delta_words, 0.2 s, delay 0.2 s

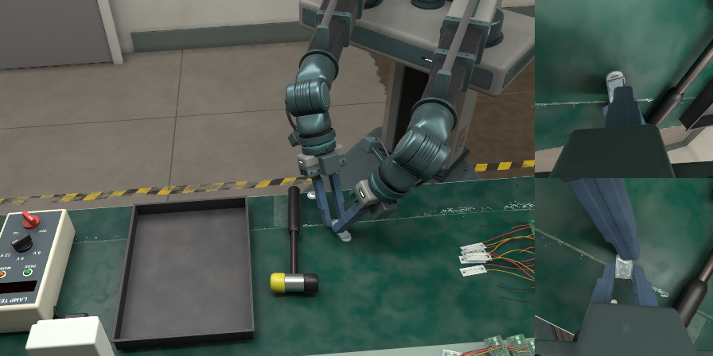R 97 773 724, 20 89 -41, -90 0 -43, 19. L 107 769 696, -46 87 17, -82 -34 -45, 0. Camera 789, -3 68 74, 100 4 0

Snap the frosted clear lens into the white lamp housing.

R up 2 tipnear 1 close 3 L right 7 up 11 near 5 tipaway 2 tipleft 5
